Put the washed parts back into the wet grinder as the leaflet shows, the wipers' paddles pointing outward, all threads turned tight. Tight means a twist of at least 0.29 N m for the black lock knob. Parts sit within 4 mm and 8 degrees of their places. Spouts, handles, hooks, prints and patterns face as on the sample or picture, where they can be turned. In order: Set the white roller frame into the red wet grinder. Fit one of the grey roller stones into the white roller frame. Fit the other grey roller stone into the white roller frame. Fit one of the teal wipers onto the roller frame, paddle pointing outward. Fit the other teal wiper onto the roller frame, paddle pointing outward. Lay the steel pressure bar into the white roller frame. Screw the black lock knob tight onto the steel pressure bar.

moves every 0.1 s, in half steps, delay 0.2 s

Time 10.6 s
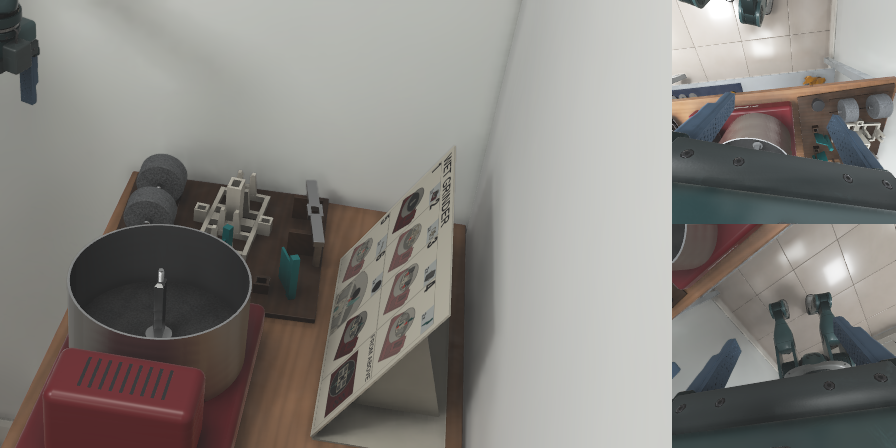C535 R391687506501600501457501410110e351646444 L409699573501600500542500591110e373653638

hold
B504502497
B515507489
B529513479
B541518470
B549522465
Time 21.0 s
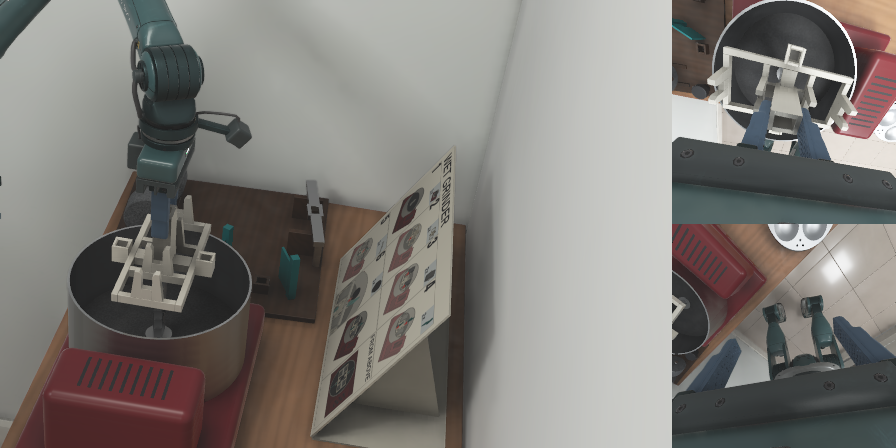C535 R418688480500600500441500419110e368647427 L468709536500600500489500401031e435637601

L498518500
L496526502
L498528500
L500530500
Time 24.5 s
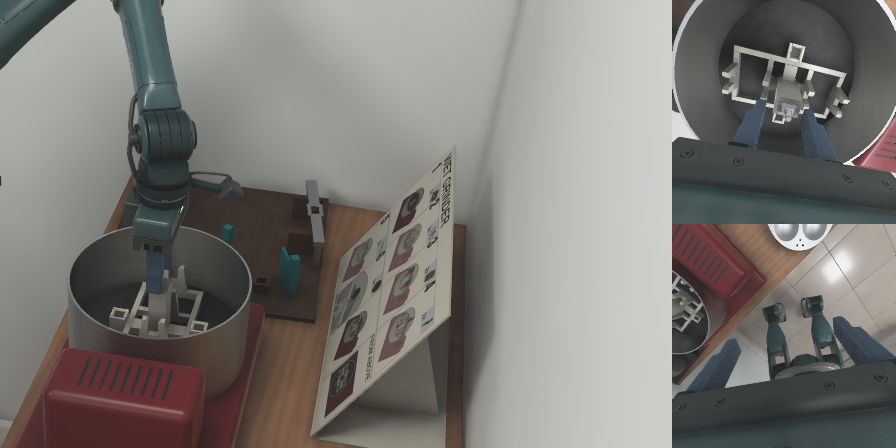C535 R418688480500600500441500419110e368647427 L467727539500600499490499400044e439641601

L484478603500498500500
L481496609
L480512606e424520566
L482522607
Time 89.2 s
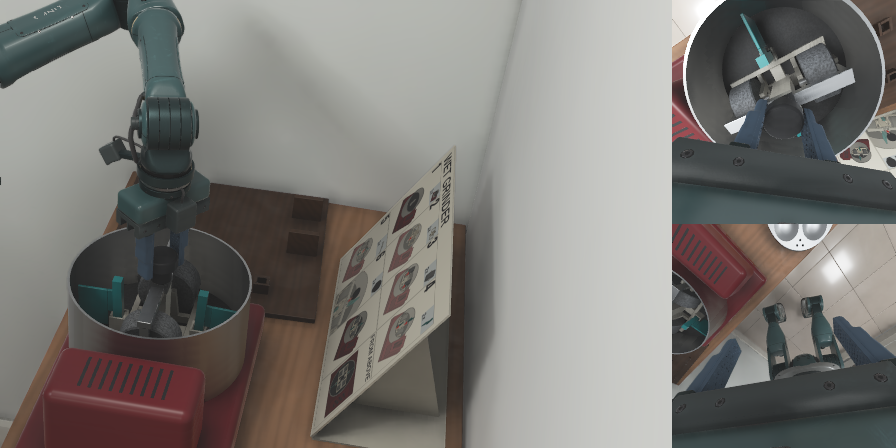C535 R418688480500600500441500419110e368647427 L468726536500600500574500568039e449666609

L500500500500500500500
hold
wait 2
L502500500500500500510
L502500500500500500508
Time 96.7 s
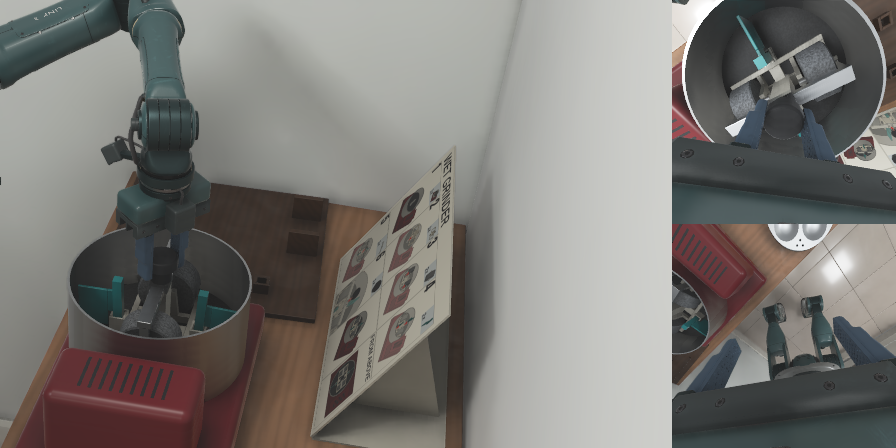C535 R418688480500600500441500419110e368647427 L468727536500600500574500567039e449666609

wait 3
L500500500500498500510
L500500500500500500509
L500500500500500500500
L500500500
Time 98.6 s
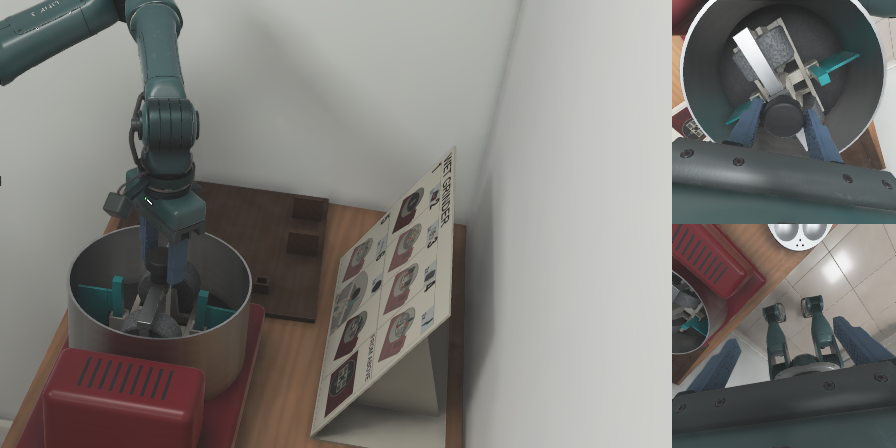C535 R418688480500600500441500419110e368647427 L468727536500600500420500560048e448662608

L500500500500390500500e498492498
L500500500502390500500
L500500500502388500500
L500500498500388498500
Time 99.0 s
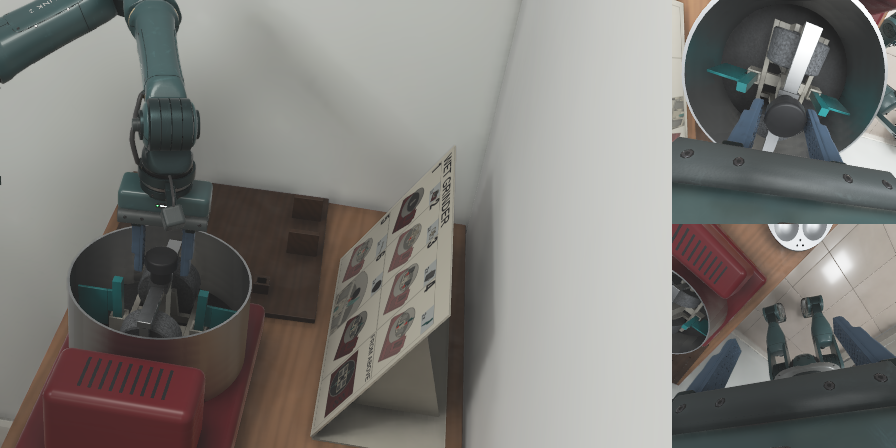C535 R418687480500600500441500419110e368647427 L468727536500600500402500480048e447659607

L500500498500388498500e496490498
L500500500500390500500
L500500500500390500500
L500500500500388500500
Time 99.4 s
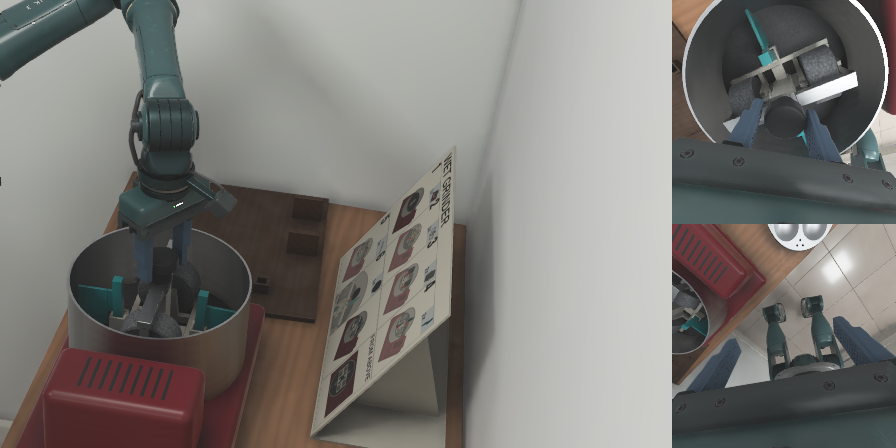C535 R418688480500600500441500419110e368647427 L468727536500600500449500414048e446656606

L498500500500390500500
L500500500502390500500e493480491
L500498500502390500500
L500500500500390500500
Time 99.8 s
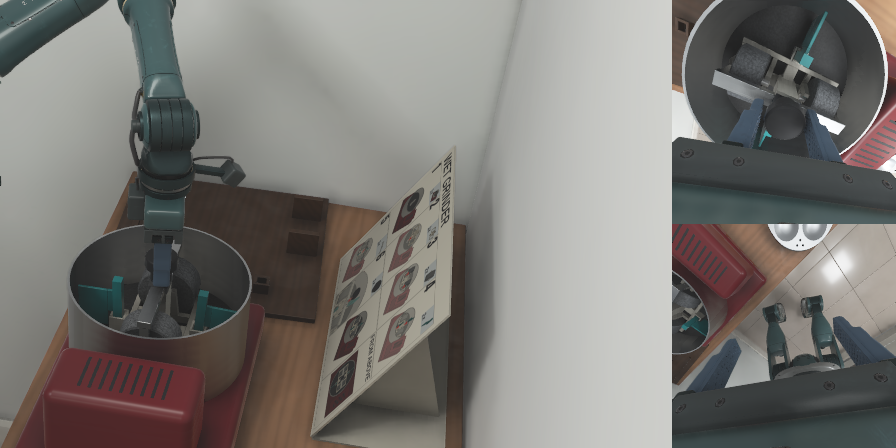C535 R418688480500600500441500419110e368647427 L468727536500600500530500405048e444651604

L500500500500390500500
L500500500502388500500e490472485
L500500500502392500500
L500500500500428500500
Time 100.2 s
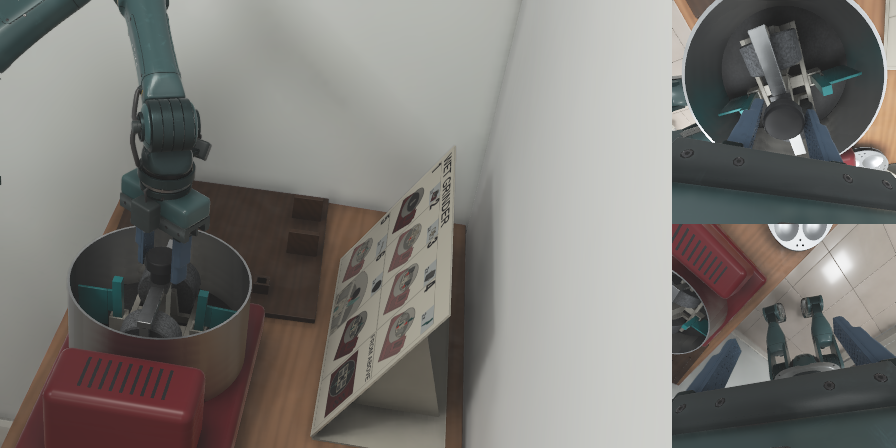C535 R418687480500600500441500419110e368647427 L468727536500600500591500459048e442645601

L500498500500472498500
L500500500500494500500
L500500500500500500484
hold
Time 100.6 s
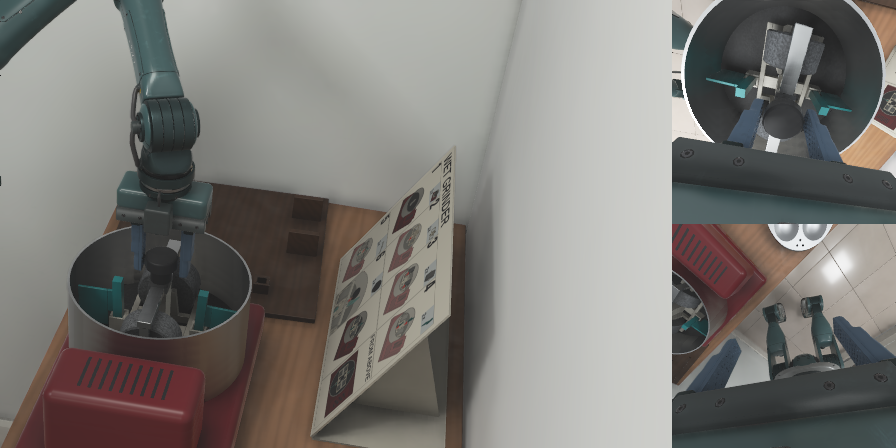C535 R418688480500600500441500419110e368647427 L468727536500600500600500491048e441642599

hold
hold
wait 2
L500500500500546500490
L500500500500592500500
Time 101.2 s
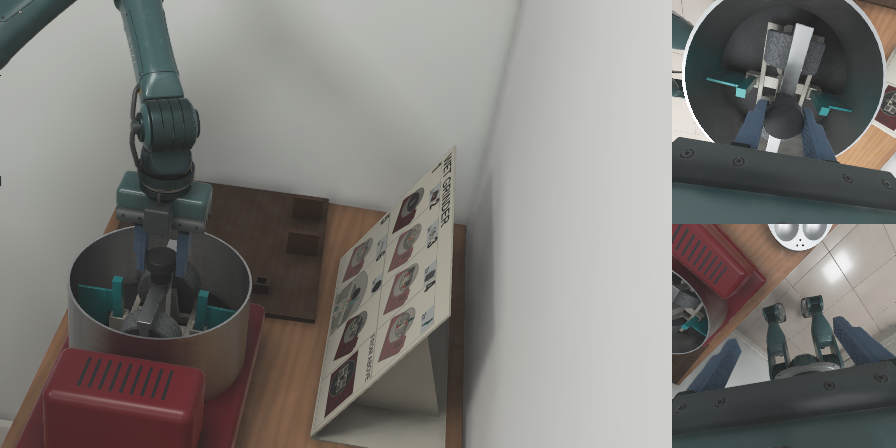C535 R418688480500600500441500419110e368647427 L468727536500600500600500490039e441642599

L500500500500608500500
L500500500498612500500e514534520
L500500500498610502500
L500500500500610502500
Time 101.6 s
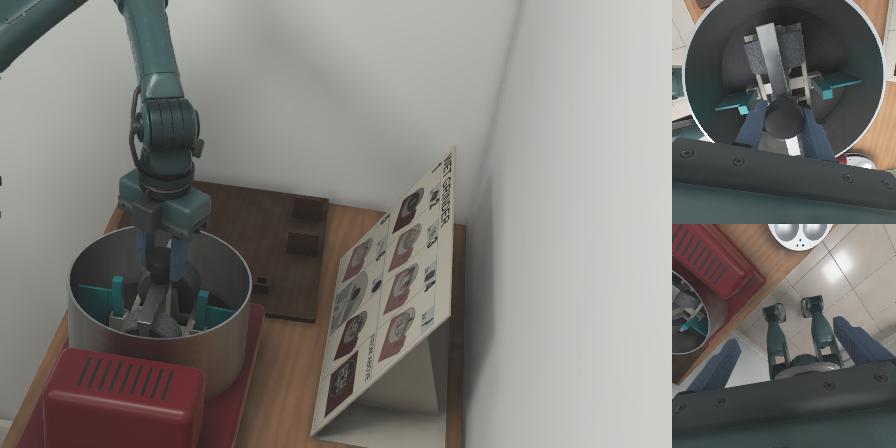C535 R418688480500600500441500419110e368647427 L468727536500600500573500432038e443648603

L500500500500612500500
L500500502500612500500e509528513
L500500502500610500500
L500500502500612502500
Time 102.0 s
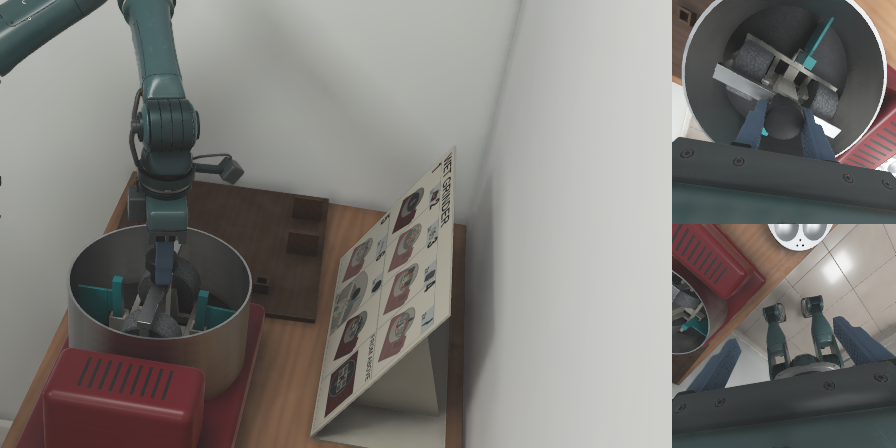C535 R418688480500600500441500419110e368647427 L468727536500600500498500400038e446653605

L500500502500610502500
L500500504498610502500
L500500504498610502500e505524511
L500500504500612502500
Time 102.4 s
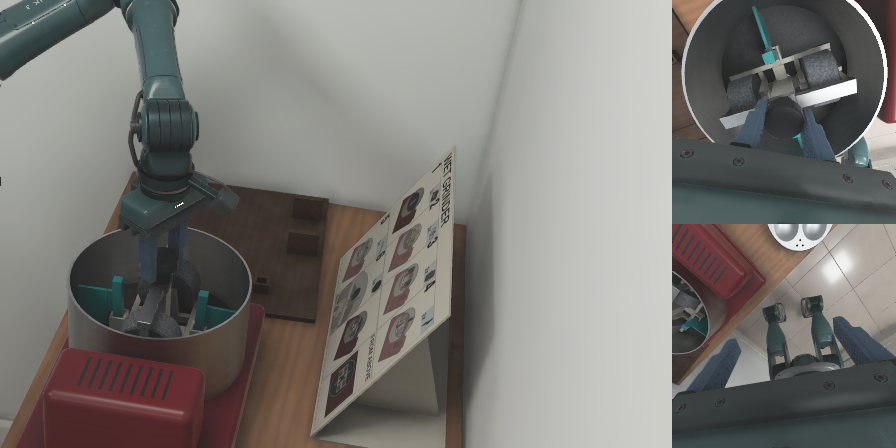C535 R418688480500600500441500419110e368647427 L468727536501600500425501434038e447657606

L500500504500612502500
L502500504500610502500
L502500504500610502500e503518506
L502500504500612502500
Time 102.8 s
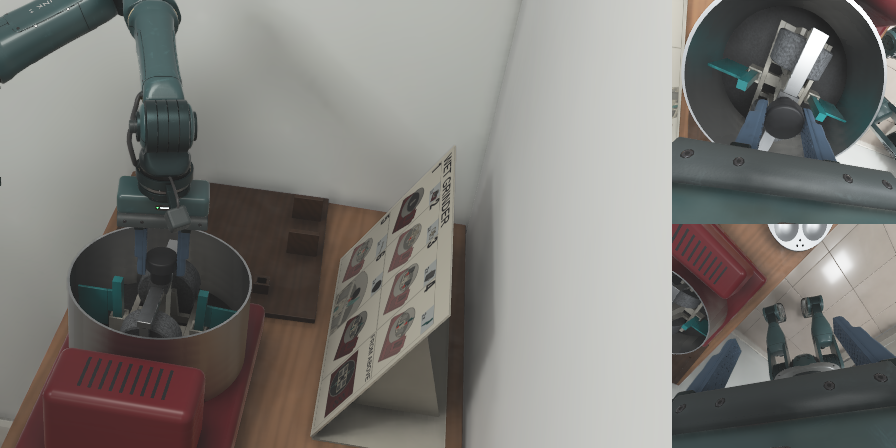C535 R418688480500600500441500419110e368647427 L468727536501600500401501512038e447660607

L502500504502610502500
L504500504502612502500
L504500504502610500500e504512502
L504500504502610500500
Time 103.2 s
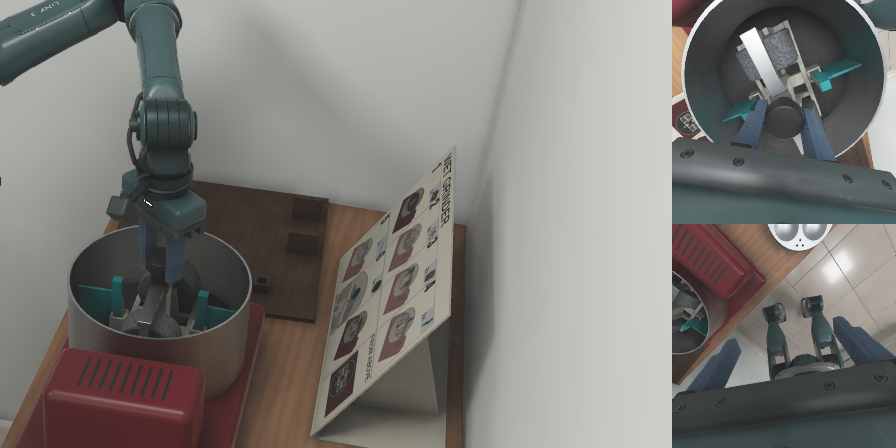C535 R418687480500600500441500419110e368647427 L468727536501600499443501582038e448663608

L504500504502610500500
L504500504502610500500
L504500502500610500500
L504500502500604500500e504512502
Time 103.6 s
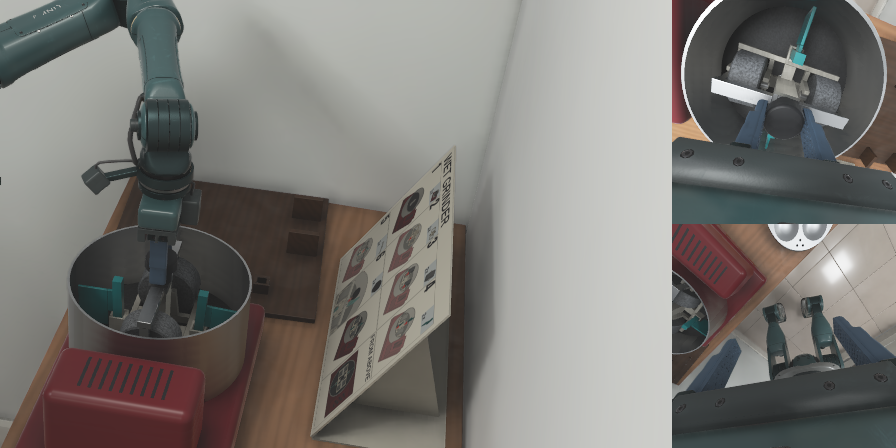C535 R418687480500600500441500419110e368647427 L468727536500600499522501598038e449665608

L504500502500566500500
hold
hold
hold
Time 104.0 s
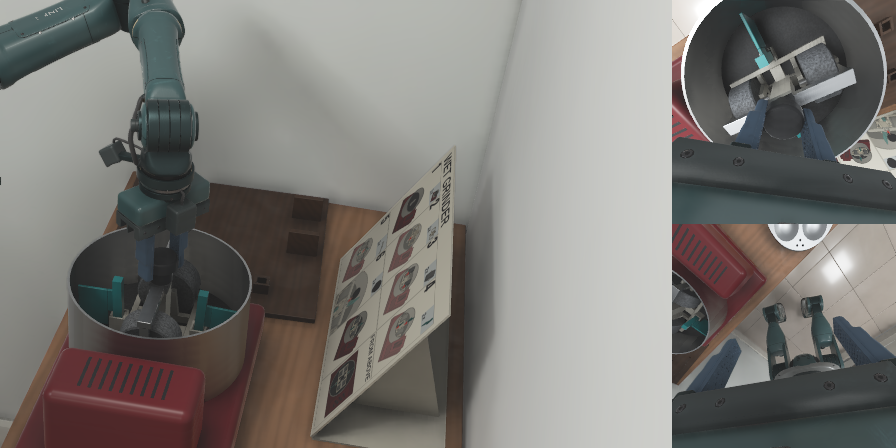C535 R418687480500600500441500419110e368647427 L468727536500600500574500568038e449666609

L500500500500500500500
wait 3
L500500500500500500510
hold
hold
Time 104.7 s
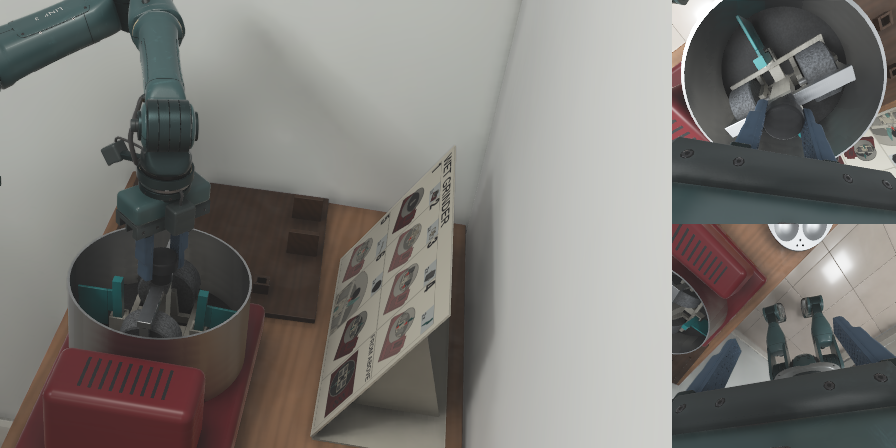C535 R418688480500600500441500419110e368647427 L468727536500600500574500567041e449666609

L500500500
L502500500500482500500
L502500502500444500500
L502500500500412500500
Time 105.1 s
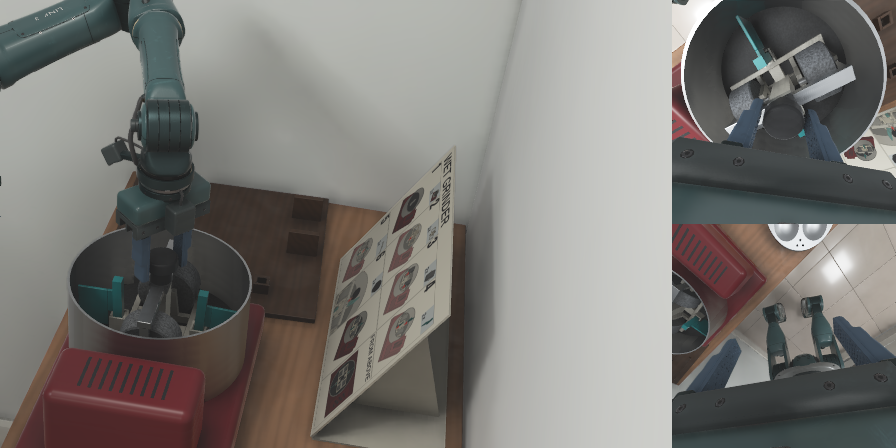C535 R418688480500600500441500419110e368647427 L468727536500600500571500571048e449666609

L500500500500400500500
L500500500502398500500e500496498
L500500500502396500500
L500500500500396500500
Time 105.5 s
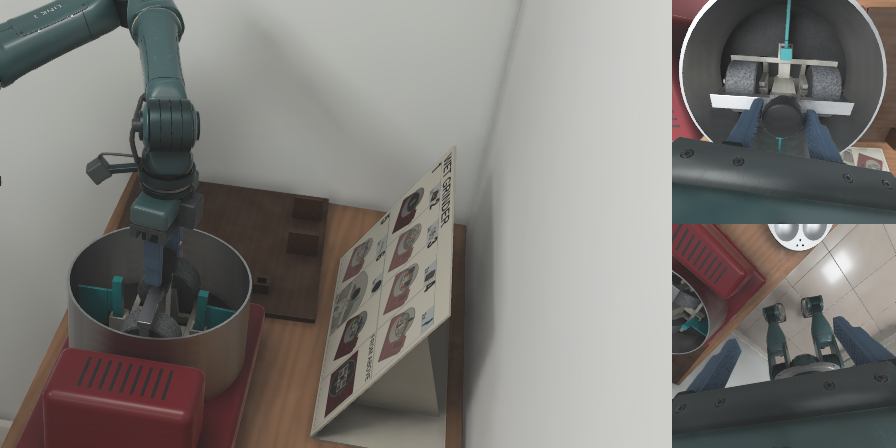C535 R418687480500600500441500419110e368647427 L468727536500600500508500600048e449664608

L500500500500398498500
L500500500500398498500
L500500500500398500500e498496500
L500500500500398500500
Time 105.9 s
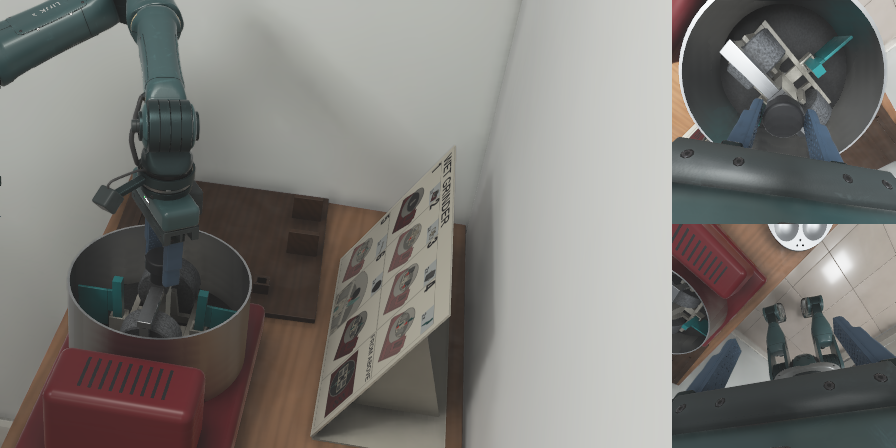C535 R418688480500600500441500419110e368647427 L468727536501600500436500577048e448662608

L500500500500398500500
L500500500500398500500
L500500500500398500500e498492498
L500500500500398500500
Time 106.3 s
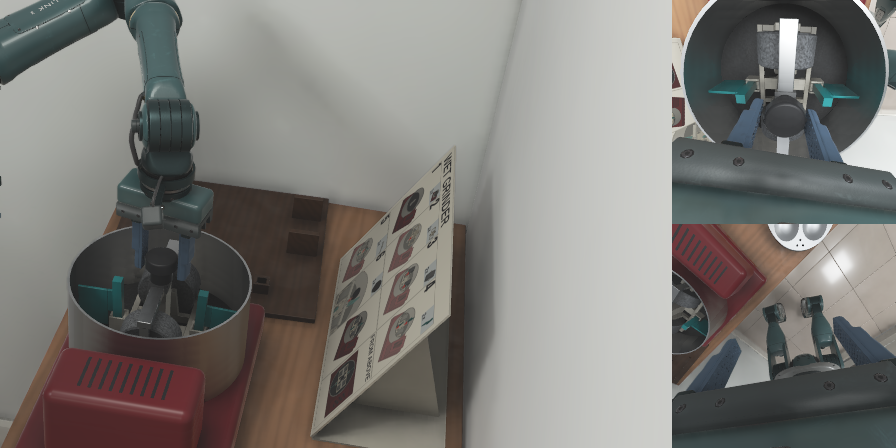C535 R418688480500600500441500419110e368647427 L468727536500600500400500510048e447660607

L500500500500398500500
L500500500502398500500
L500500500502398500500e496488496
L500500500500400500500
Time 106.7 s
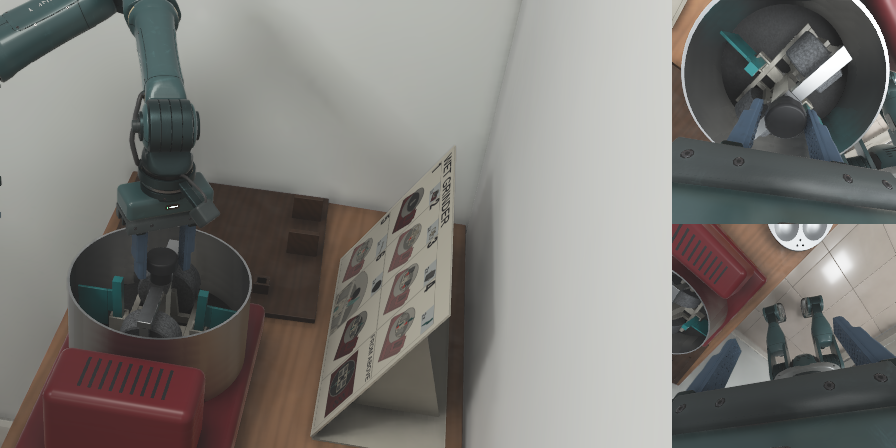C535 R418688480500600500441500419110e368647427 L468727536500600500422500438048e447657606

L500500500500398498500
L500500500500396500500
L498500498500396500500e495484493
L500500500500398500500
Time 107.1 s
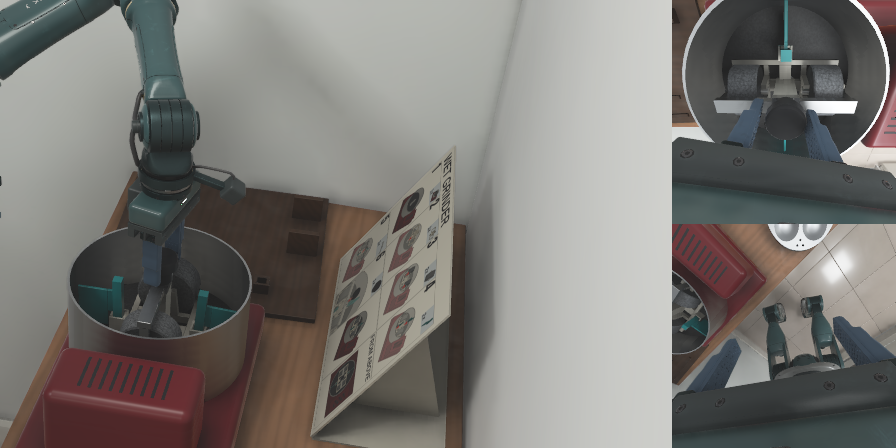C535 R418687480500600500441500419110e368647427 L468727536500600500487500401048e445654605

L500500500502398500500
L500498500502414500500
L500500500500454500500
L500500500500486500500
